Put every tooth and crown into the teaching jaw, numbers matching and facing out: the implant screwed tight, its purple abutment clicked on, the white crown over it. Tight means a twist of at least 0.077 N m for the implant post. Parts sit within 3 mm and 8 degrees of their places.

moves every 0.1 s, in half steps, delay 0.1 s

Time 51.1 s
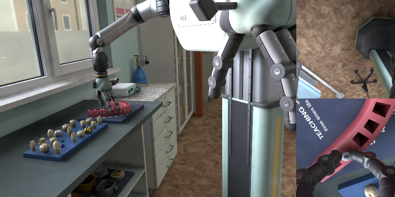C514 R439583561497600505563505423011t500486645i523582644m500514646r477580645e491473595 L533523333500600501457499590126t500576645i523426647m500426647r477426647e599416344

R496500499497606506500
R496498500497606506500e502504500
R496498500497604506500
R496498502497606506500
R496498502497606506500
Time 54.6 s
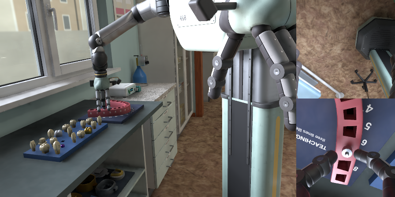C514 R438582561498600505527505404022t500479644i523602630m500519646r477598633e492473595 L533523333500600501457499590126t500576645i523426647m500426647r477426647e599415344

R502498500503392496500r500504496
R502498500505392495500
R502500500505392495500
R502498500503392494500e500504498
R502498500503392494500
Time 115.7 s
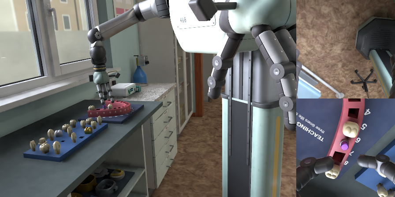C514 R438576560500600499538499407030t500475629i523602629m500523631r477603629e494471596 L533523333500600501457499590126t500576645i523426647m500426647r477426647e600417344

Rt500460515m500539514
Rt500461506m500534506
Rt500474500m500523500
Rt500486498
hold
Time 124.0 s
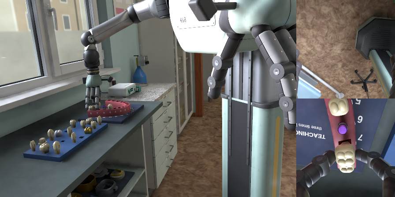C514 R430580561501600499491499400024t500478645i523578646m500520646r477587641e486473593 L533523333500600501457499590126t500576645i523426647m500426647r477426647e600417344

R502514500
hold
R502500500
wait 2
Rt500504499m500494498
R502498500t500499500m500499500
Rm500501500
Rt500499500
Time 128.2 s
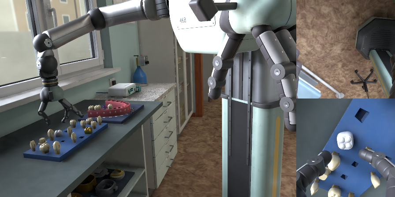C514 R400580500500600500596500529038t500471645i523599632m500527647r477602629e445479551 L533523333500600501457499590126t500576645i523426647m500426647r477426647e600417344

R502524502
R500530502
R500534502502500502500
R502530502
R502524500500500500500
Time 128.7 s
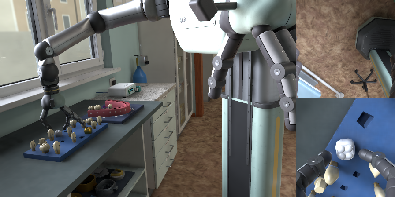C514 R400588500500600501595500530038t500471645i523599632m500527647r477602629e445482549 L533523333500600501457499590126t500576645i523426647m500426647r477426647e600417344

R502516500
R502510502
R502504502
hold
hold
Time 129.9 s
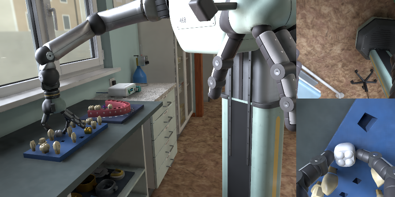C514 R400591500500600500596500530028t500476645i523602629m500522647r477602629e445484547 L533523333500600501457499590126t500576645i523426647m500426647r477426647e600417344

Rt500509497i500494505m500486495r500494505
Ri500494505r500492507
R502492502i500494505r500493506
R502482502i500494505m500489497r500494505
R500466500i500493505r500494504
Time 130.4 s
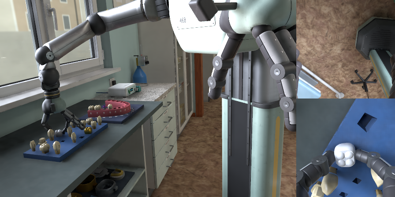C514 R400591500500600500596500530024t500478644i523596635m500519646r477596635e445484548 L533523333500600501457499590126t500576645i523426647m500426647r477426647e600417344

R502450500500504500500r500495503
R510438513500516500500e509470525
R524436533500534500500i500496503m500488496r500495503e517468542
R535446552500548500500i500495503r500494503
R542466565498556500500i500497502r500494503
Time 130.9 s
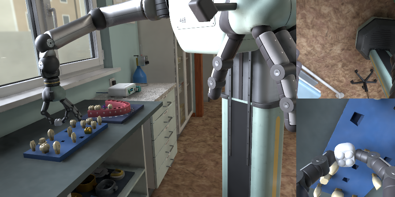C514 R402578503500600500599500517024t500478644i523589640m500519646r477588640e447478554 L533523333500600501457499590126t500576645i523426647m500426647r477426647e600417344

R545484569500560500500i500500499r500495502
R542492563500560498500i500500499r500495502
R540496560500560498500i500499500r500495502
R540500560500560500500i500495503
R537500558500560500500i500494503
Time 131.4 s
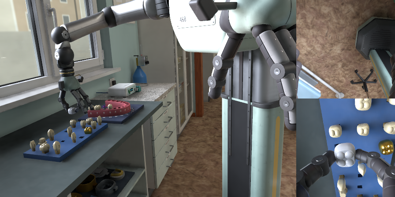C514 R413573520500600500593500463024t500478644i523585642m500519646r477579644e458476571 L533523333500600501457499590126t500576645i523426647m500426647r477426647e600416344

R537498556500560500500
R539498558500560498500
R539498558498558500500i500498501
R540498560500558500500
R542500563500560500500
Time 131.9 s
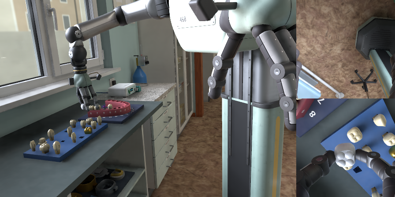C514 R423573536500600500559500419024t500478644i523579645m500519646r477578645e471475583 L533523333500600501457499590126t500576645i523426647m500426647r477426647e600416344

R542500563500560500500
R545500567500558500500
R542498563500548500500e560492529
R539500558500538500500e556498525 Le500504500
R532500542500526500500
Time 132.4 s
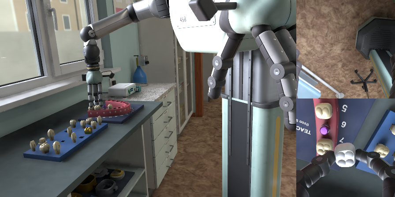C514 R434573553500600500509500400024t500478644i523578645m500519646r477578645e487471593 L533523333500600501457499590126t500576645i523426647m500426647r477426647e600417344

R520500528500516500500
R514502518500510500500
hold
hold
hold
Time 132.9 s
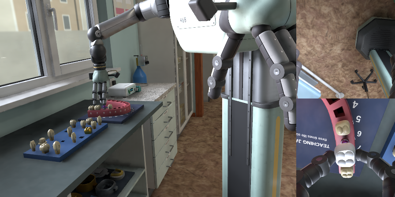C514 R438574560500600500494500400024t500478644i523578645m500519646r477578645e495471596 L533523333500600501457499590126t500576645i523426647m500426647r477426647e600417344

R502504502
R500512502
R500522502
R502528500
R502528500
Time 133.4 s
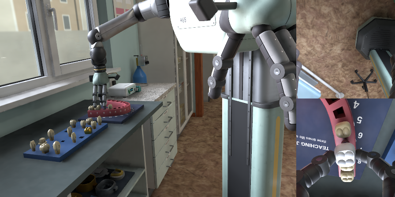C514 R438578561500600500494500400024t500478644i523578645m500519646r477578645e494471596 L533523333500600501457499590126t500576645i523426647m500426647r477426647e600417344

R502526500
R502518500
R502512500
hold
hold
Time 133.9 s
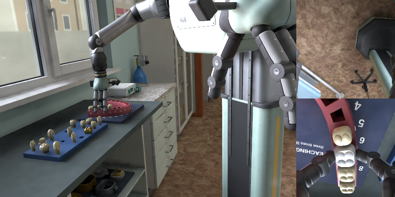C514 R438583560500600500494500400023t500478644i523578645m500519646r477578645e491472595 L533523333500600501457499590126t500576645i523426647m500426647r477426647e600417344

hold
Rt500506498m500491497
Rt500502499m500497499
Rt500499500m500501500
hold
Rt500499500m500501500
Rt500499500m500501500
Rt500497500m500503500
Rt500496500m500504500
Ri500503499r500503499
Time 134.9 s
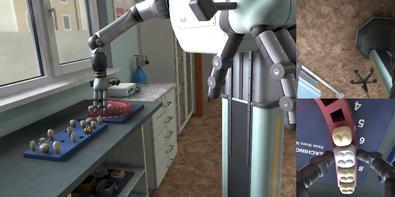C514 R438583560500600500494500400030t500475644i523578645m500522646r477578645e491472594 L533523333500600501457499590126t500576645i523426647m500426647r477426647e600417344

Rt500498500i500514492m500503500r500512494
R502496502i500517490r500514492
R502482502i500517489r500514492
R501466496500496500500i500512491r500513491
R499456478500486500500i500508494r500511492
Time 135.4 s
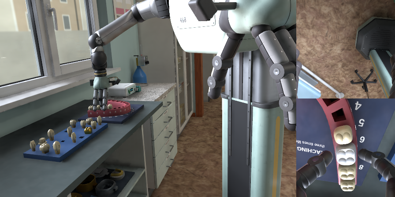C514 R438581561500600500494500400036t500472645i523596635m500526646r477594637e492472595 L533523333500600501457499590126t500576645i523426647m500426647r477426647e600417344

R497456458500472500500
R494468436500454500500i500504497
R495484424500442500500r500502498
R494494422500436500500
R495496426500436500500
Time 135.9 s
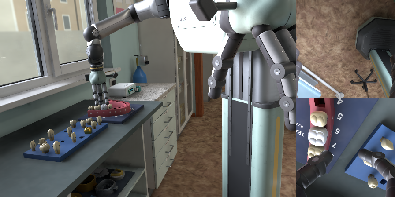C514 R437573546500600500532500405036t500472645i523602630m500526646r477602630e487472593 L533523333500600501457499590126t500576645i523426647m500426647r477426647e600417344

R496498432502436500500
R495500430500436500500i500502498
R495504428500438500500
R495506426500438500500e442510459
R494510432500448500500e444506455
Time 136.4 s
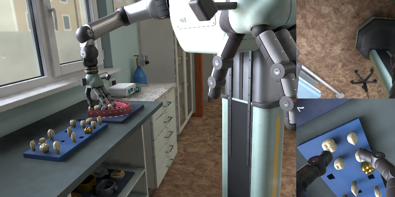C514 R435574526500600500580500440036t500472645i523601631m500526646r477603629e473475585 L533523333500600501457499590126t500576645i523426647m500426647r477426647e600417344

R495516442500460500500
R499520462500472500500
R502520482500484500500
R501512494
R502504500498498500500
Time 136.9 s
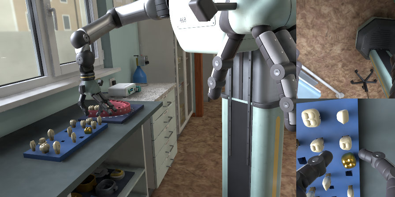C514 R434579515501600501594500466036t500472645i523601631m500526646r477603629e463477576 L533523333500600501457499590126t500576645i523426647m500426647r477426647e600417344

hold
hold
R502506500t500501500i500502498m500499500
R502514500t500500501
R502522502500500502500t500504500i500500499m500494499r500498502
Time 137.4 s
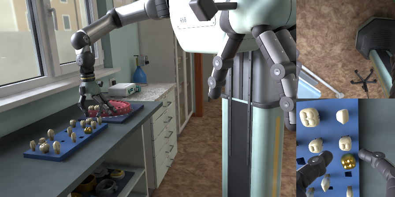C514 R434580515501600500594499466035t500472645i523601631m500526646r477603629e463478576 L533523333500600501457499590126t500576645i523426647m500426647r477426647e600417344

R500530502t500501500i500502498m500499500r500500501
R500530500t500501500
R502528500t500504499i500503497m500495499r500499500
R502522502t500501500i500504497m500500501r500500499
R502516502t500502500i500503497m500497500r500501499
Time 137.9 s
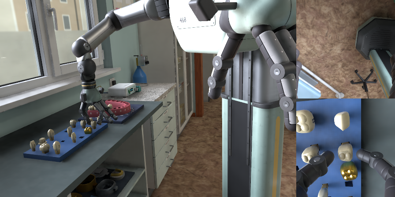C514 R434588515500600500594500466029t500475645i523599632m500522646r477600631e462480574 L533523333500600501457499590126t500576645i523426647m500426647r477426647e600417344

Rt500500501i500504496m500502501r500502498
Ri500502498
Rr500504496
Rr500503498
Rt500503500m500498500r500505496
Rt500506500m500495500
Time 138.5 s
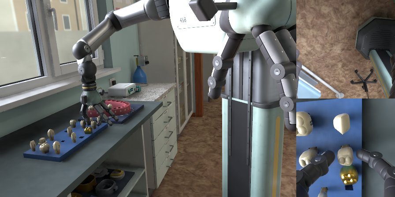C514 R434589515500600500594500466029t500475645i523603629m500523647r477599633e461481574 L533523333500600501457499590126t500576645i523426647m500426647r477426647e600417344

Rm500495500
Rt500505500m500495500
Rt500504499i500499501m500496499r500501499
Rt500507498i500495504m500491497r500499501
Rt500509497i500494505m500486495r500495504
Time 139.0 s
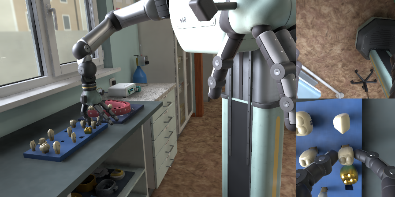C514 R434589515500600500594500466019t500481645i523603629m500518647r477602630e461481574 L533523333500600501457499590126t500576645i523426647m500426647r477426647e600417344

Rt500509497i500494505m500487495r500492506
Rt500509497i500494505m500486495r500493506
R502488500i500494505m500487495r500493505
R502474500i500493505r500493504
R502458502i500493504r500493504
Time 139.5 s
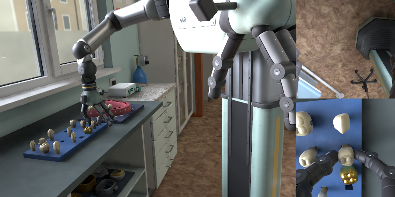C514 R434588515500600500594500466017t500482645i523594636m500517646r477593637e462481574 L533523333500600501457499590126t500576645i523426647m500426647r477426647e600417344

R502446504500502500500i500494504r500493504
R505434511500512500500i500493504r500493504
R511428525500526500500i500493504r500493504
R521438552500540500500i500496502m500488496
R531456575500550498500i500497501r500497501
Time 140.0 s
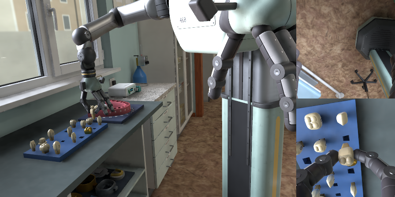C514 R435573518499600500591501458017t500482645i523584643m500517646r477582643e466476579 L533523333500600501457499590126t500576645i523426647m500426647r477426647e600417344

R535476584500556498500i500497501
R532490583500558498500t500508497i500497501r500498500
R530498581500558498500i500497501
R529500583500556500500
R530500579500552500500e575494533
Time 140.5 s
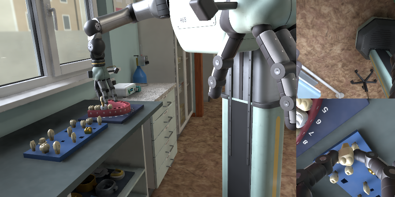C514 R443567539500600500558499418017t500482645i523579644m500517646r477578645e486472592 L533523334500600501457499590126t500576645i523426647m500426647r477426647e600417344

R535500574500546500500m500488496e574494527
R530500565500536500500e563490520
R525500553502526500500e544484511
R517502538502516500500e527482507
R511500525500510500500e519488504
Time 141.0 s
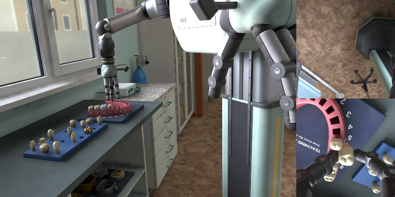C514 R451568557500600500523500403017t500482645i523578645m500517647r477578645e504469599 L533523334500600501457499590126t500576645i523426647m500426647r477426647e600417344

R506500513e512500502
Re506504501
hold
hold
R500506502
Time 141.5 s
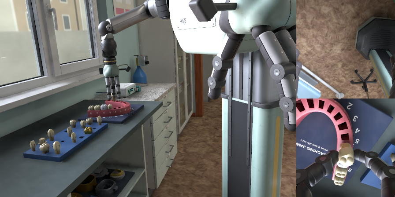C514 R452568561500600500518500402017t500482645i523578645m500517647r477578645e507468599 L533523333500600501457499590126t500576645i523426647m500426647r477426647e600417344

R502516502
R502526502502502500500
R502532502
R502536502
R502538500
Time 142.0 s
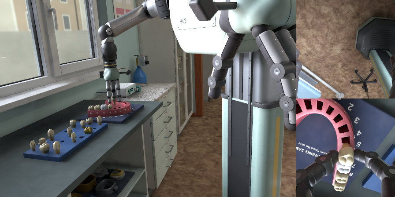C514 R452573561501600500517500402017t500482645i523578645m500517647r477578645e505468599 L533523333500600501457499590126t500576645i523426647m500426647r477426647e600417344

R502536500
R502532500
R502522500
R502514500
R502506502
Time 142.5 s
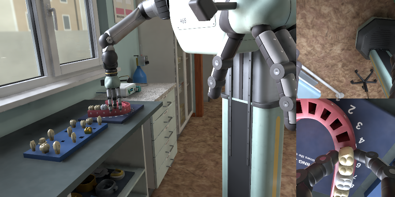C514 R452583561501600500517500402017t500482645i523578645m500517647r477578645e501469598 L533523333500600501457499590126t500576645i523426647m500426647r477426647e600417344

hold
R502500500
hold
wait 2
R502498500t500504499m500494498
Rt500501500m500499500
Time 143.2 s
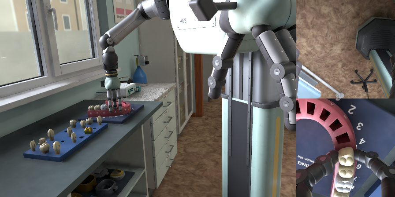C514 R452584561500600500517500402017t500482645i523578645m500517647r477578645e500469598 L533523333500600501457499590126t500576645i523426647m500426647r477426647e600417344

Rt500499500m500501500
R502498500
Rt500499500m500501500
Rt500498500i500502499m500501500r500502499
R502496500t500494500i500505498m500505500r500505498
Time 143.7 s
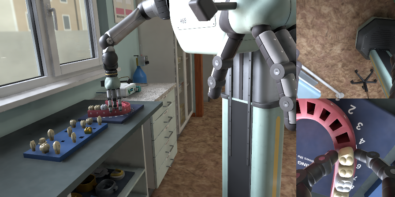C514 R452583561500600500517500402021t500481645i523578645m500519647r477578645e500469598 L533523333500600501457499590126t500576645i523426647m500426647r477426647e600417344

R502492500i500514492r500514493
R502478502i500516490m500503500r500515492
R500464498i500516490r500513491
R488458481500494502500i500512492r500512491
R471462461500488500500i500507495r500509493
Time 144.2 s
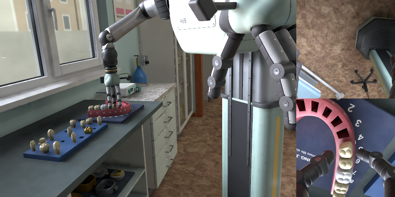C514 R451578561500600500518500402030t500475645i523597634m500523647r477594636e502468598 L533523333500600501457499590126t500576645i523426647m500426647r477426647e600417344

R452472437500480500500i500503497
R437484417500472500500i500502498r500503498
R430494408500464500500i500502498
R428498404500458500500i500504496
R428498404500454500500e396518438
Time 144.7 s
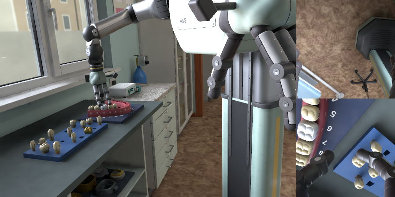C514 R436573541500600500542500409031t500475645i523600631m500523647r477603629e485473592 L533523333500600501457499590126t500576645i523426647m500426647r477426647e600417344

R428498404500452500500
R428496404500452502500
R430500404500454500500
R425498403500454500500
R428500406500456502500
